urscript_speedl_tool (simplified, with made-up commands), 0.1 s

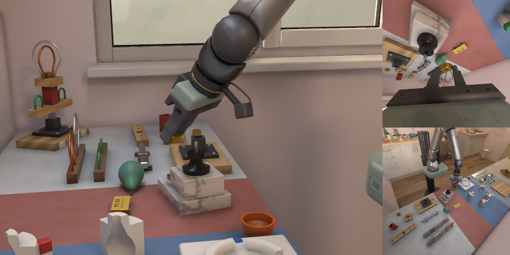R -36 232 810, -48 80 36, -58 2 -82, 31. Base. Camera 1170, 0 27 96, 100 1 0

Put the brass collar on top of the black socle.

speedl(in_tool([0.016, -0.123, -0.037, 0.40, -0.17, 0.52]), a=5)
rq_move(255)
set_base([0.000, 0.000, 0.00])
